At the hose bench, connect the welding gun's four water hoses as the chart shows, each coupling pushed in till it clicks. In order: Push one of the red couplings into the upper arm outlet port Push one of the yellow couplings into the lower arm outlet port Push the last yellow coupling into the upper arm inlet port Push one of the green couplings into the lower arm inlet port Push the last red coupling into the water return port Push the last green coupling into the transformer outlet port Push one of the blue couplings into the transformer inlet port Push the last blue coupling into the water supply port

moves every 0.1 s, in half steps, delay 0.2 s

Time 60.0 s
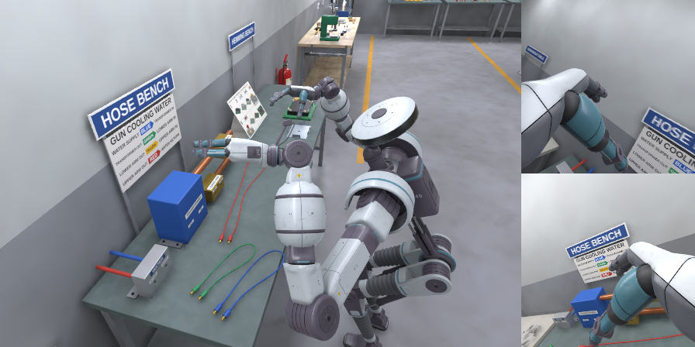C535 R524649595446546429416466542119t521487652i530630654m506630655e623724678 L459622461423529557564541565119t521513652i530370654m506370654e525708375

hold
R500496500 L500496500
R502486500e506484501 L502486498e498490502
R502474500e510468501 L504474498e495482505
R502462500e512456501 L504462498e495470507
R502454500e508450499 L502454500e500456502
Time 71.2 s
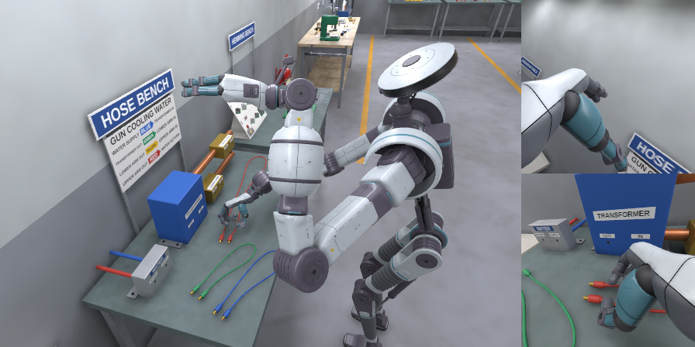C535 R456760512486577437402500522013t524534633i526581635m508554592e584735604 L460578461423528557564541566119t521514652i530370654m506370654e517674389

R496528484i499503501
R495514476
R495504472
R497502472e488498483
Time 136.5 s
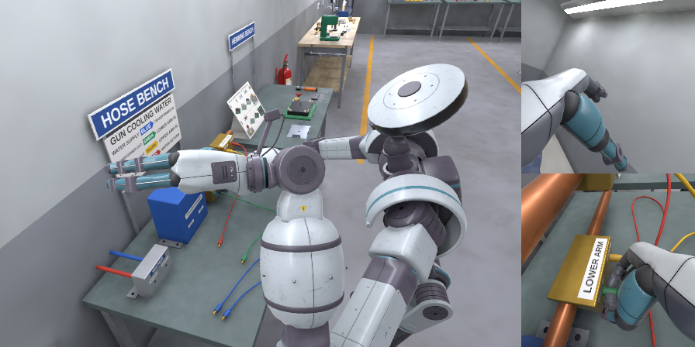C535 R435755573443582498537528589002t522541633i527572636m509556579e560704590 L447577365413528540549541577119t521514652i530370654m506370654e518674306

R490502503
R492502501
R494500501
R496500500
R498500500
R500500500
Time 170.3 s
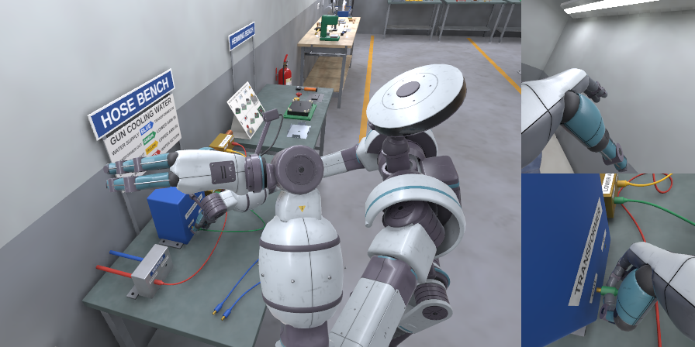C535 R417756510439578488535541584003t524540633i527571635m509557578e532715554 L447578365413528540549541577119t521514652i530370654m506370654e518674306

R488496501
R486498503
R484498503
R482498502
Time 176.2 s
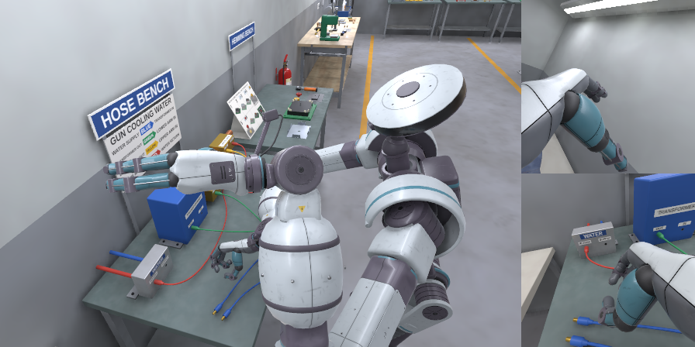C535 R453747434462578450421502562014t524534633i526582635m509555593e528708554 L446578365413529540549541577119t521514652i530370654m506370654e518674306

R508546473500492502500e507522485
R505526484e505514490
Re502506496
R500502500
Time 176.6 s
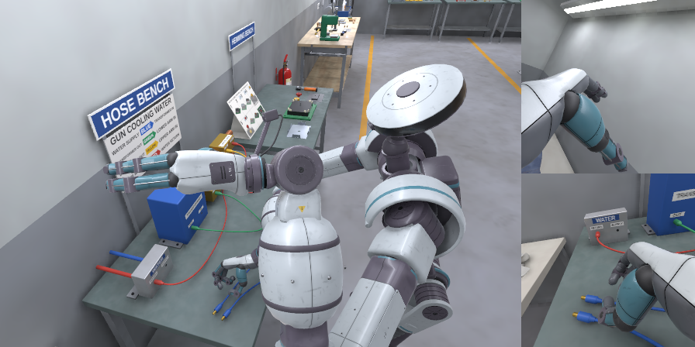C535 R456756428464577448418500557014t524534633i526582635m509555593e529713550 L447578365413528540549541577119t521514652i530370654m506370654e518673306

hold
R498504500
R493520493498500502500
R489536487498498502500e501514486
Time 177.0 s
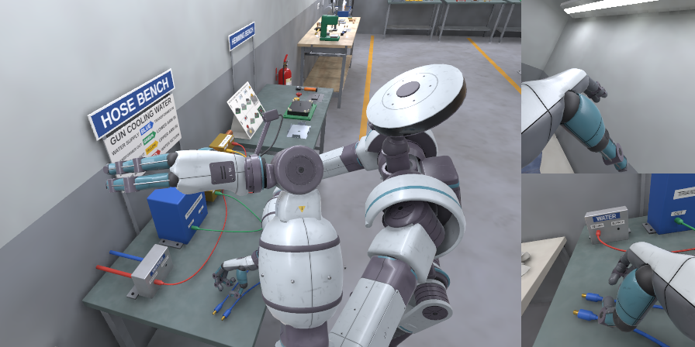C535 R455757427464577447418500557014t524534633i526582635m509555593e529713550 L447578365413528540549541577119t521514652i530370654m506370654e518674306

R489542485e499512484
R489534487
R487522483
R486510477
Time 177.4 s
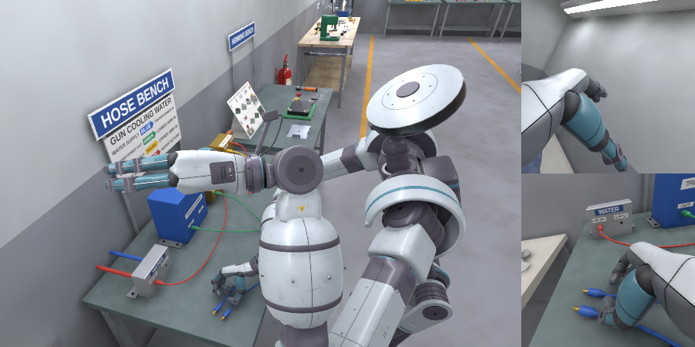C535 R453765424464576447417500556014t524534633i526582635m509555593e529716547 L446578365413528540549541577119t521514652i530370654m506370654e518673306

R482500474
R484500475e486496475
R486506479
R487510485t501500501
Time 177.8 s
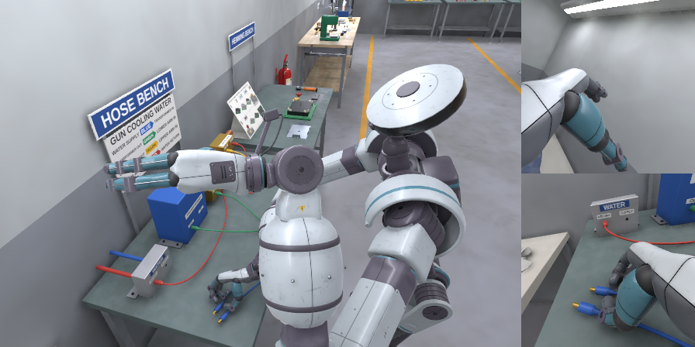C535 R450766420464576446417501556014t524534633i526582635m509555593e528717541 L447578365413528540549541577119t521514652i530370654m506370654e518674306

R495510492
hold
R498504498m499499501
hold
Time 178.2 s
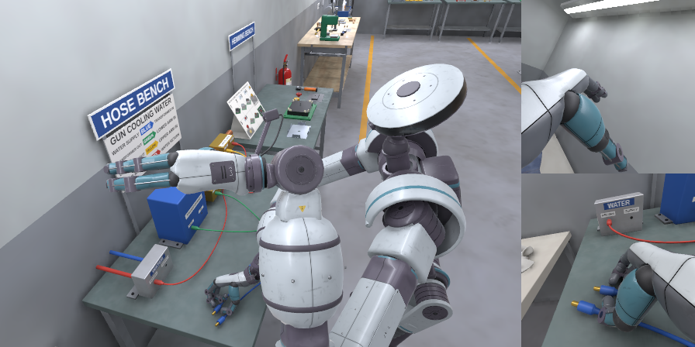C535 R448767418464576446417501556014t524534633i526582635m509555593e527717539 L447578365413528540549541577119t521514652i530370654m506370654e518674306

hold
R498504496t500503500i500497500
R496502496t500505500i501495500
hold
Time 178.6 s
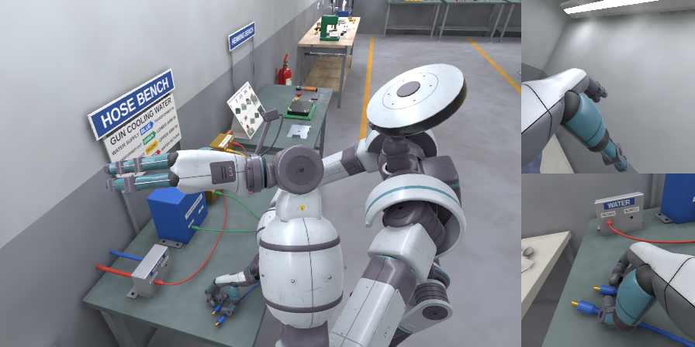C535 R448767418464576446417501556013t524535633i526581635m508554593e527717539 L447578365413528540549541577119t521514652i530370654m506370654e518674306

Ri501495500
Ri500495500
Ri500495500
Rt499503499i500495500
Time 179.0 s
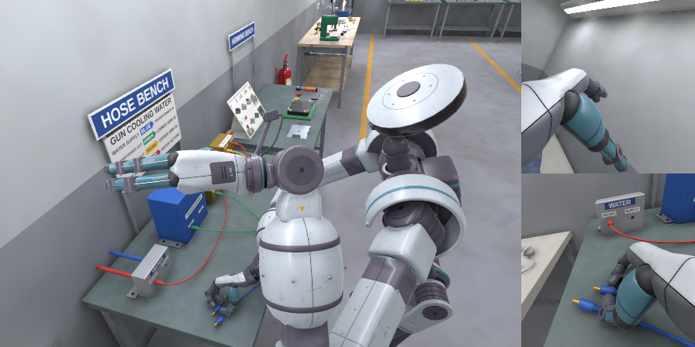C535 R448767417464576446417501556006t525538634i527575635m508554593e527717539 L447578365413528540549541577119t521514652i530370654m506370654e518674306

Rt500504500i500501500
Rt500503499i501497499m500501499
Rt500507497i501494497m501500496
Rt501509496i502490496
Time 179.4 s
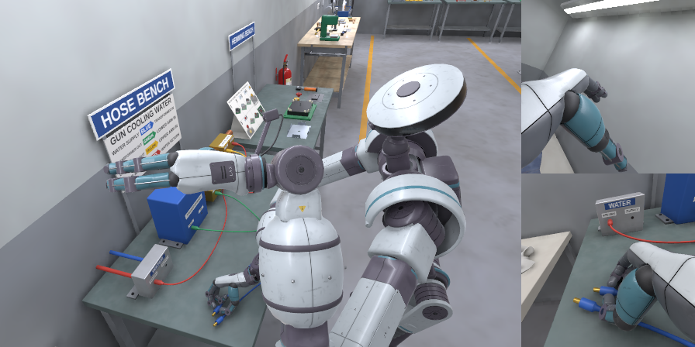C535 R448767417464576446417501556004t524539634i527574636m508554593e527717538 L447578365413528540549541577119t521514652i530370654m506370654e518674306

Rm500500496
Rm500500496
R500490502m500500496
R500472502t501509496i501492496m500500496e492486505
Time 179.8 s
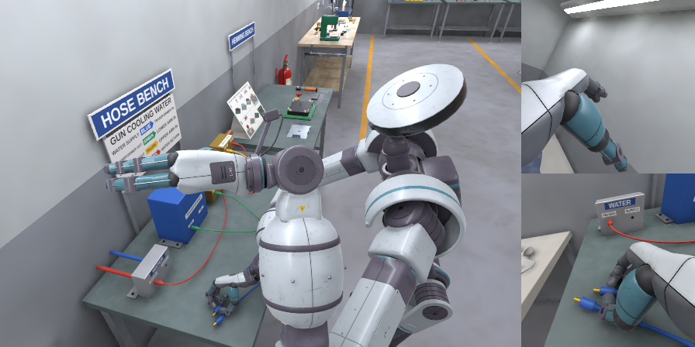C535 R448767417464576446417501556003t525540633i528571635m509554588e527718538 L447578365413528540549541577119t521514652i530370654m506370654e518674306

R498454500m500500496e486478505
R498444500e484474505
R500458500m500500496
R500480500
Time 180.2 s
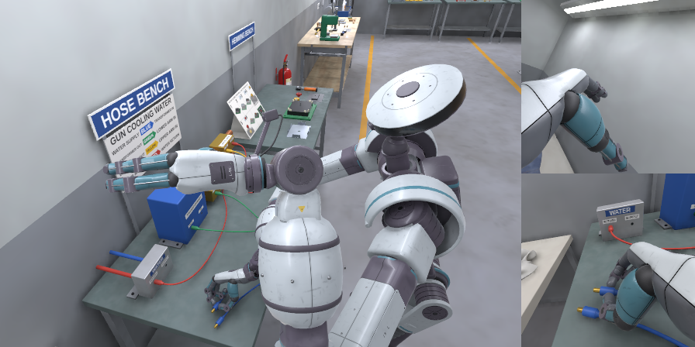C535 R448757417464576446417500556002t524540633i527572635m509554582e524714539 L446578365413528540549541577119t521514652i530370654m506370654e518674306

hold
R500500500m500502498
Rt501510496i501491496
R490488517500506498500t501516493i502486492m500501500
R476474540499516494500t503521489i504480488
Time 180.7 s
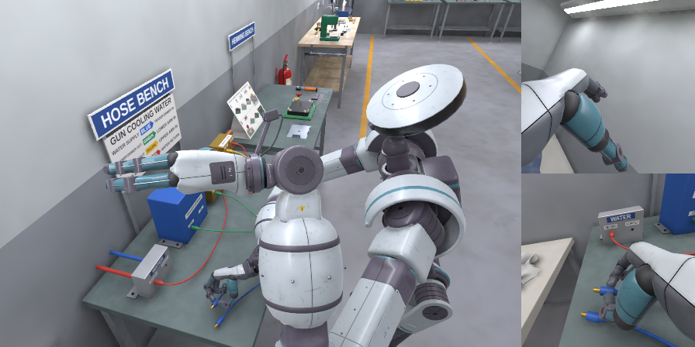C535 R448756417464576446417500556003t524540633i527572635m509556579e524713540 L446578365413528540549541577119t521514652i530370654m506370654e518674306

R463460561497526492500t503521489e495482516
R456452570495530492500t503522489e493478515
R451448576495532492500m500500499e493476515
R451448580495534492500e493478513
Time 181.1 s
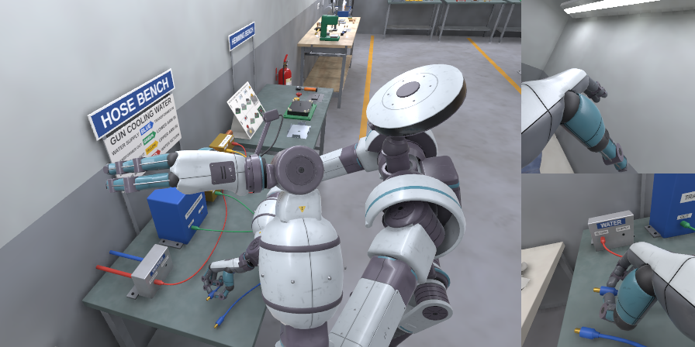C535 R442750427460577450426505567003t524541633i527571635m509556579e523710543 L447578365413528540549541577119t521514652i530370654m506370654e518674306

R457452585495536492500e495482514
R464458589495536490500e498486518
R476466594495536492500e506490523
R486472597493536491500e512494529
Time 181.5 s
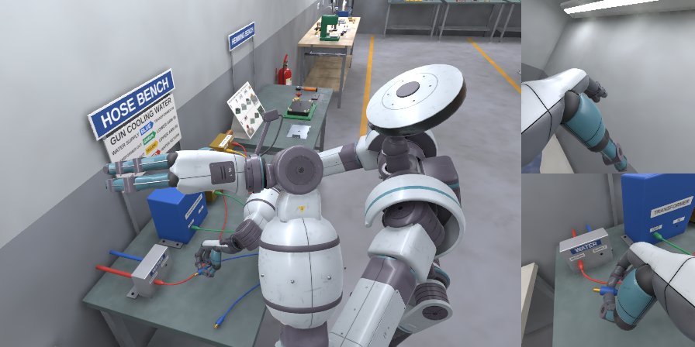C535 R432739444454577457445513582002t524541633i527571635m509556578e523706547 L447578365413528540549541577119t521514652i530370654m506370654e518674306

R499482600493536493500e519500536
R509492603493536493500e527506540
R515498606493536493500e532510543
R519500606490534495500e534512543
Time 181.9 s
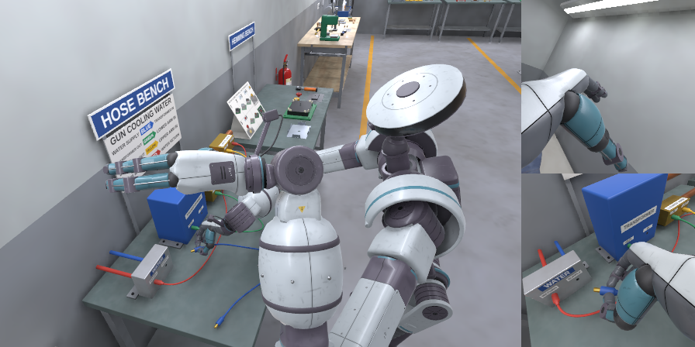C535 R430734466448578465469521593002t524541633i527571635m509556578e527706554 L446578365413528540549541577119t521514652i530370654m506370654e518674306

R521502604490534495500e536512543
R521502604490534495500e537510541
R519502604492534495500e539508539
R519508604492534497500e539510539
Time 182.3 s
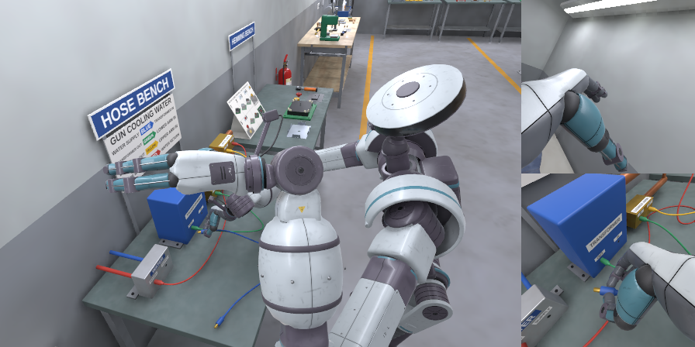C535 R434734488443578473493528596002t524541633i527571635m509556578e535709564 L447578365413528540549541577119t521514652i530370654m506370654e518674306

R515518602490534497500e541512536
R508530599490532497500e541516532
R498544590492530499500e536518523
R491562578494526499500e531520515
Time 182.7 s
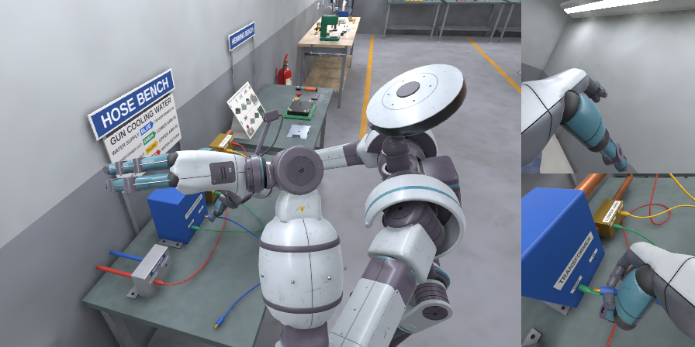C535 R438736511439577482517535592002t524541633i527571635m509556578e544711572 L447578365413528540549541577119t521514652i530370654m506370654e518674306

R487566561496520500500e524520506
R482560545496514502500e518518500
R485554531498508502500e512516497
R488542521498506500500e506512497
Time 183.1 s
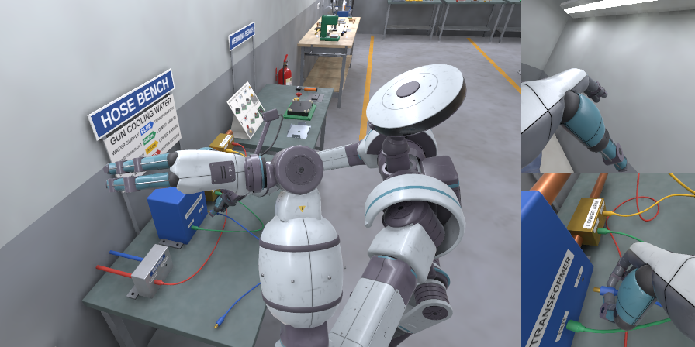C535 R435748526437577488532540586002t524541633i527571635m509556578e549715574 L447578365413528540549541577119t521514652i530370654m506370654e518674306

R493524513500504500500
R498512504
hold
hold
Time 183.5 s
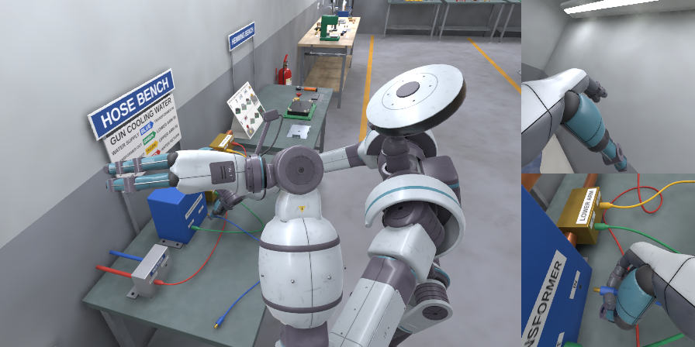C535 R433756531436576490536541584002t524541633i527571635m509556578e550717573 L447578365413528540549541577119t521514652i530370654m506370654e518674306

hold
R490498505
R481496508498498498500
R477496510498496496500
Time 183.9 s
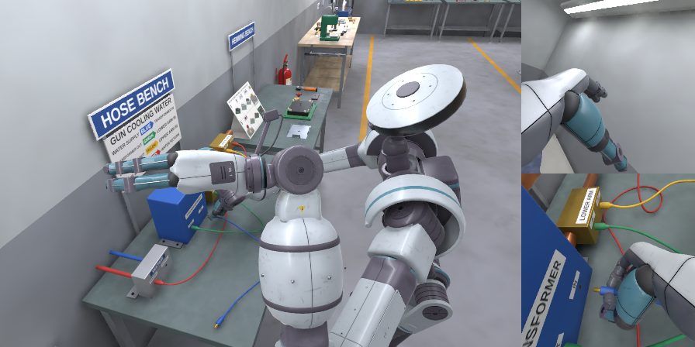C535 R433756531436576490535540584002t524541633i527571635m509556578e550717573 L447578365413528540549541577119t521514652i530370654m506370654e518674306

R479496508
R488496505
hold
hold
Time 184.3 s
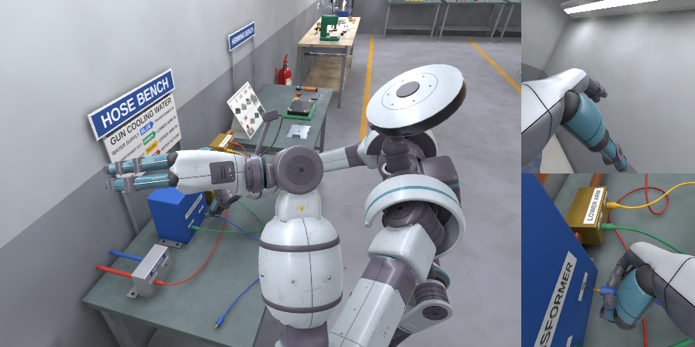C535 R429755532438578489535540585002t524541633i527571635m509556578e547716572 L446578365413528540549541577119t521514652i530370654m506370654e518674306

R496500502498498500500
R492500503
R490500503
R490500503
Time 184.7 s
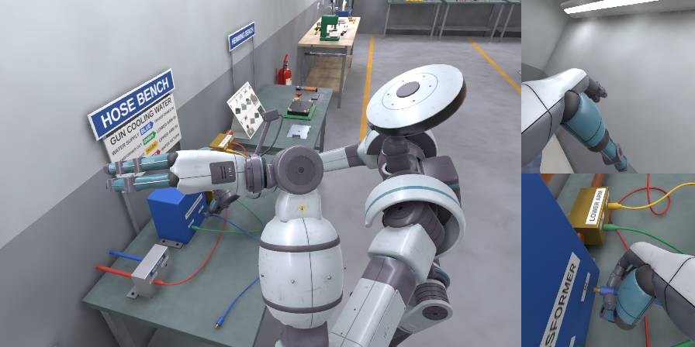C535 R428755533438577487534541585002t524541633i527571635m509556578e547715572 L447578365413528540549541577119t521514652i530370654m506370654e518674306

R490500503
R492500503
R496500502
hold
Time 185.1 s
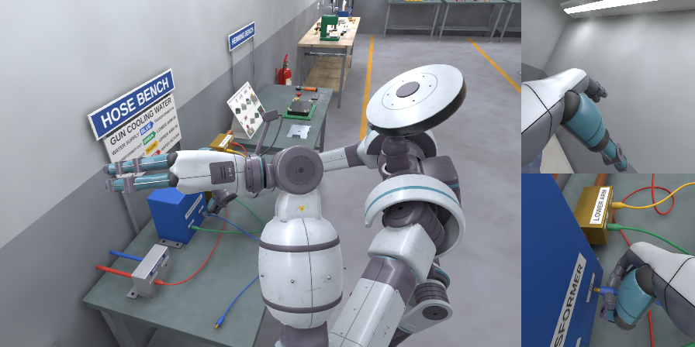C535 R426755533438578487534541584002t524541633i527572636m509556578e546715571 L446578365413528540549541577119t521514652i530370654m506370654e518674306

hold
R494500501
R492500503
R490500503e492490499
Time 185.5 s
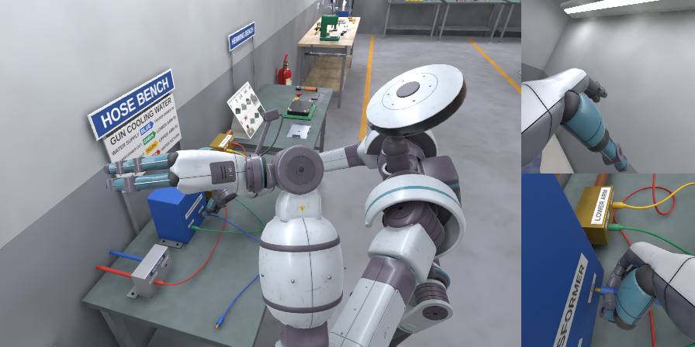C535 R426755533438577487534541584002t524541633i527572636m509556578e546715571 L447578365413528540549541577119t521514652i530370654m506370654e518674306

R488502503
R488502503
R486502503
R484500505
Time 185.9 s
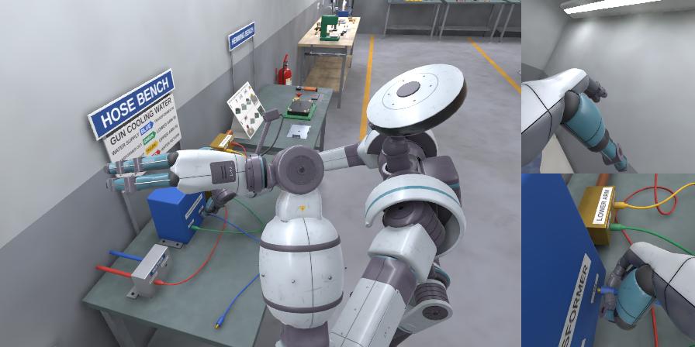C535 R424756534438577487534541584002t524541633i527572636m509556578e545714571 L447578365413528540549541577119t521514652i530370654m506370654e518674306

R482500504
R480502504
R480502504
R484502505
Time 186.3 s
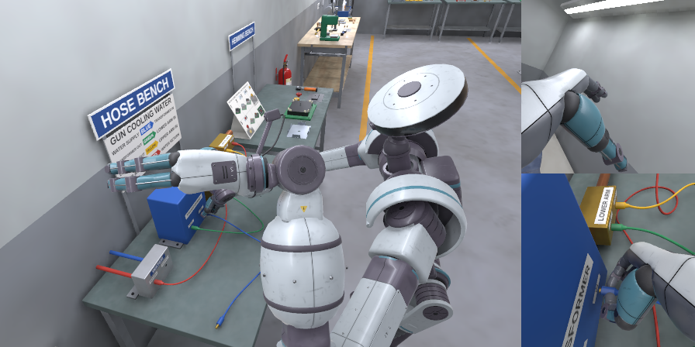C535 R423755534438577487534541584002t523541633i527572636m509556578e544714570 L447577365413528540549541577119t521514652i530370654m506370654e518674306

hold
hold
hold
R488502503
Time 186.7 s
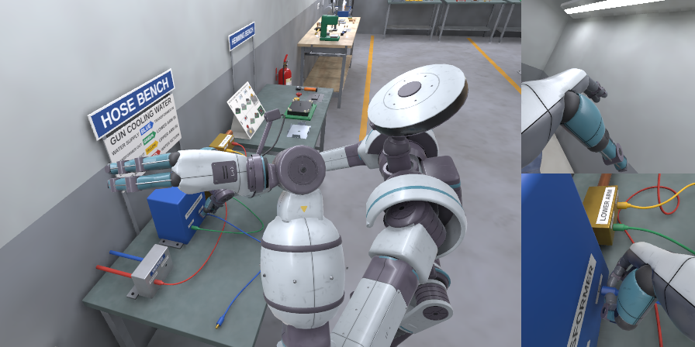C535 R423755534438577487534541584002t522542633i527572636m509556578e544714570 L447577365413528540549541577119t521514652i530370654m506370654e518674306

R492502501
R494502501
R498502500
R500500500
R502500498
R502500498
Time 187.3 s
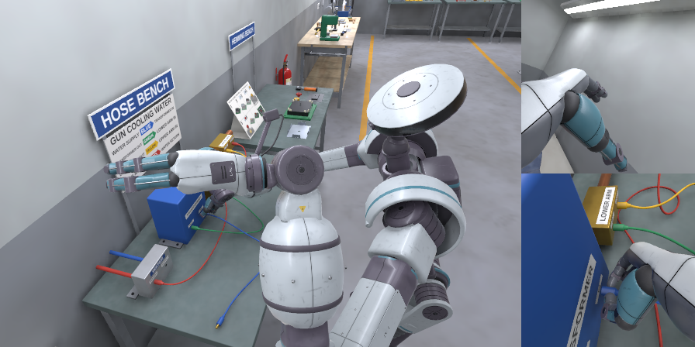C535 R423755534438577487534541584002t523541633i527572636m509556578e545714571 L447578365413528540549541577119t521514652i530370654m506370654e518674306

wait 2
Rt502511495i502489495
R500500500t499500500i500499500
Rt500499500i500501500
R500500500
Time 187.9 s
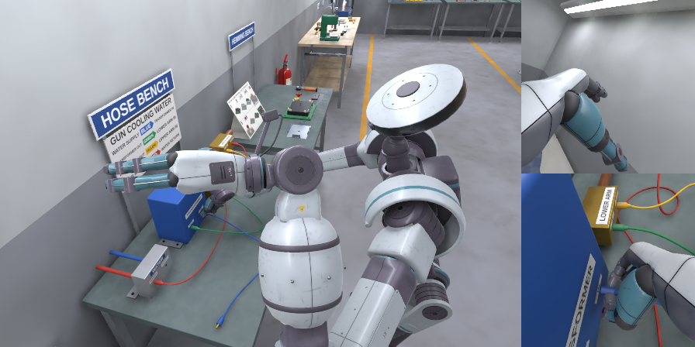C535 R423755534438577487534541585004t523540634i527572636m509556578e545714571 L447578365413528540549541577119t521514652i530370654m506370654e518674306

R508488497t500500499i500501500
R517474493t500499500i500501500
R531456491t500495499i499505499m500500501e506488519
R543448488t501492500i499509498m500499506e510486523
R553446487t501495500i499508499m500498509e514490523
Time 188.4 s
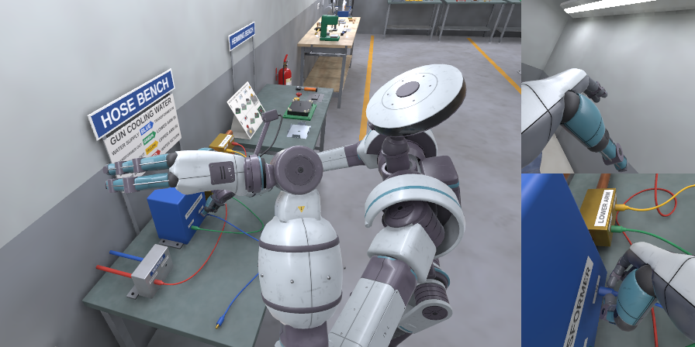C535 R427750533438577487534541584007t523538633i527575636m509556579e546713573 L446578365413528540549541577119t521514652i530370654m506370654e518674306

R556450483t501499500i500504500m500498509e514494519
R551456486m500500507e513494515
R541462487t500501500m500501505e509494511
R523478492
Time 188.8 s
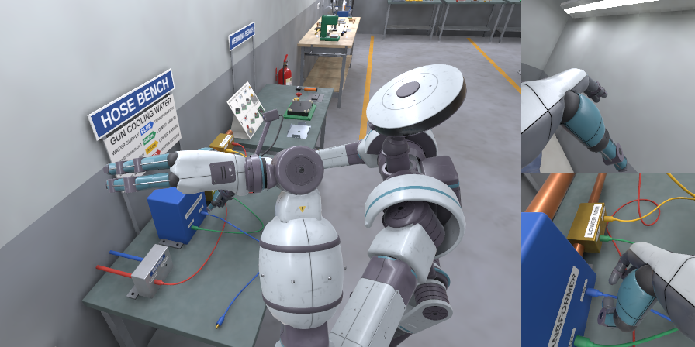C535 R437741530438577487534541585014t524534633i526583635m509553588e549712577 L447578365413528540549541577119t521514652i530370654m506370654e518674306

R508494497m500500502
hold
hold
R502498480502492498500
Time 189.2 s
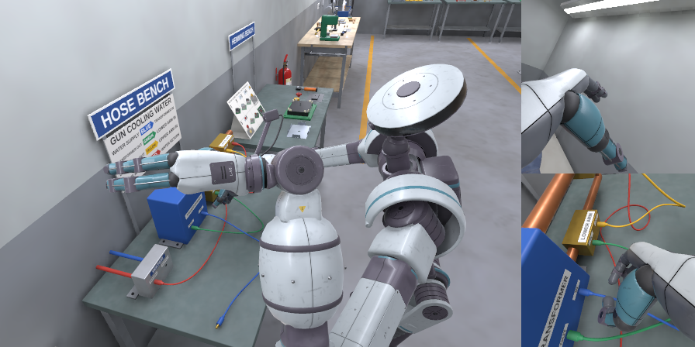C535 R441737529438577487534541585014t524534633i526583635m509554592e550711578 L447578365413528540549541577119t521514652i530370654m506370654e518674306

R506498456506482499500
R510496435508472501500
R513496421510466501500e485494493
R514496413510464501500e481490490
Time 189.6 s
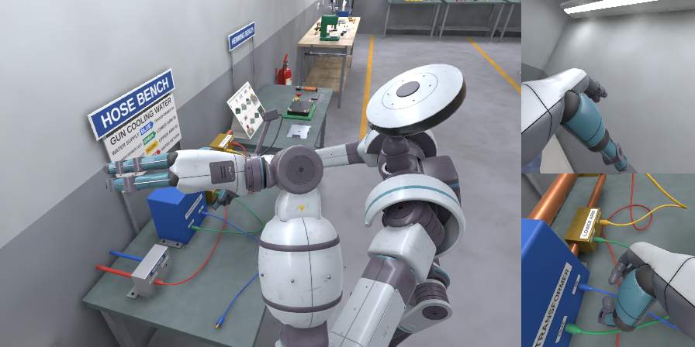C535 R442737523440578484527538588014t524534633i526583635m509554593e548711577 L447578365413528540549541577119t521514652i530370654m506370654e518674306

R512496411510462503500e481492486
R512496411510462503500e481494486
R514496413510462503500e481496484
R514496413510462505500e481496484
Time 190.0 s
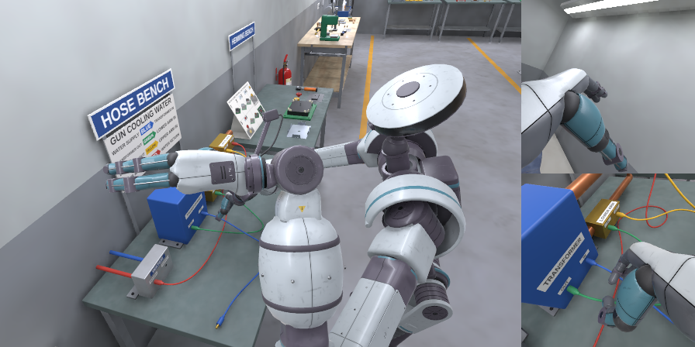C535 R445736504444579475501531595014t524534633i526583635m509554593e544710574 L447578365413528540549541577119t521514652i530370654m506370654e518674306

R512494413509462507500e481494484
R514496413507462507500e481494484
R514496413507462507500e479494484
R514498413507462507500e479494482
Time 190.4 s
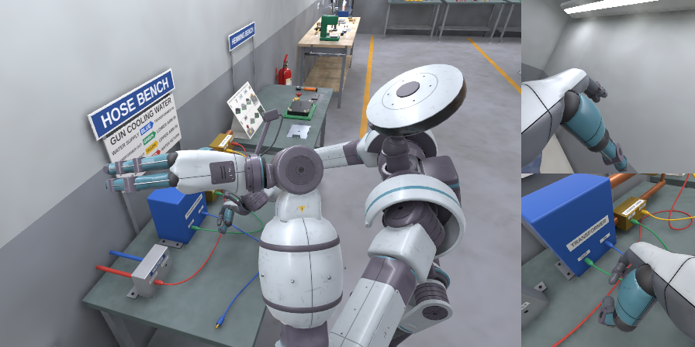C535 R448734482450579465471523593014t524534633i526583635m509554593e540708570 L447578365413528540549541577119t521514652i530370654m506370654e518674306

R512496413507462509500e481494482
R512492413505462508500e482492480
R514496413505462508500e482494480
R514500413503462508500e482496480
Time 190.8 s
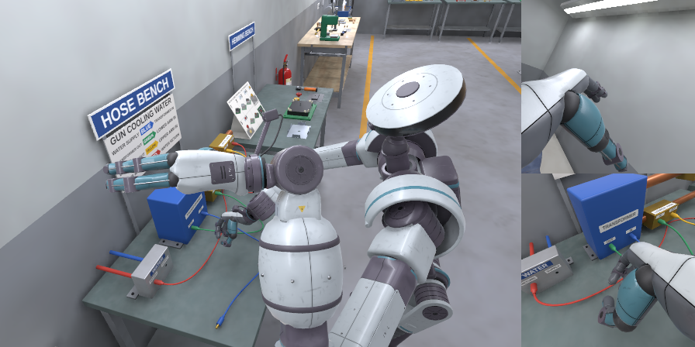C535 R450734466456579458448516584014t524534633i526583635m509554593e535707566 L447578365413528540549541577119t521514652i530370654m506370654e518674306

R512506409503462510500e482500476
R512520405503464510500e484506471
R514534403501466510500e485514465
R514550405501470508500e489526461
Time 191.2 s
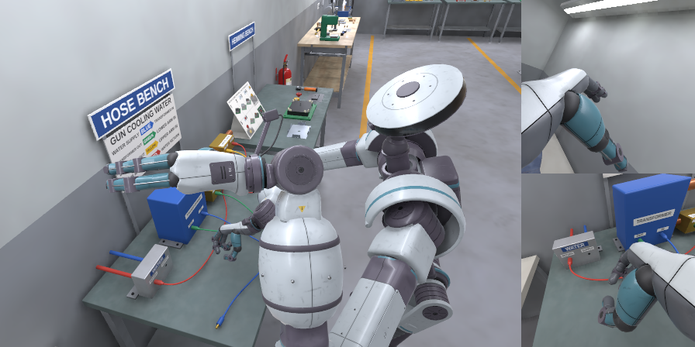C535 R453734446463578450426508567014t524534633i526583635m509554593e530707560 L447578365413529540549541577119t521514652i530370654m506370654e518673306

R514562413499476506500e494534455
R511564425499482506500e500532458
R509562437497488506500e501532462
R508552449498490504500
